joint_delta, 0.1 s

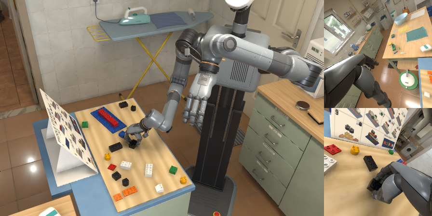R joints -21 11 -11 109 -28 -93 100, 345 -383 30, 0 1 -100, -5 -100 -1, 26, tips 17 27 123, 26 69 124, 6 69 125, -13 40 65. L joints 104 40 -62 75 -107 91 -124, 592 -44 538, 0 0 -100, -100 0 0, 96, tips 17 13 122, 29 -106 123, 6 -107 125, -18 -107 121. Torso joints 830. Camera 1415 114 1191, -75 -25 -62, -35 93 5

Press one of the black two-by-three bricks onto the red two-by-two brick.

R500500500500500500500485t504531488i499485496m500483494r500500497
